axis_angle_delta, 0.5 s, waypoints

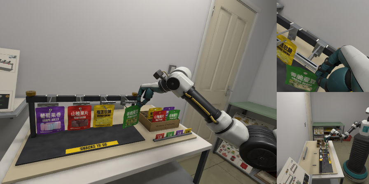R 658 -391 1034, 31 8 -95, 82 -53 22, 0, tips 15 40 124, 23 52 126, 7 52 125, -10 43 56, -22 42 51. Base. Camera 497 151 1230, 30 -92 -24, -93 -34 14

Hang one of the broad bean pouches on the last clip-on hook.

position: 1.5 0.1 -0.6; rotation: 0.20 -0.19 0.96 4.9; gripper: 0.0; thumb: 0.2 1.5 -0.6; index: -0.1 -0.9 -0.3; middle: -0.1 -0.7 -0.4; ring: 0.0 0.0 0.0; little: 0.0 0.0 0.0
base: -0.1 0.1 0.0
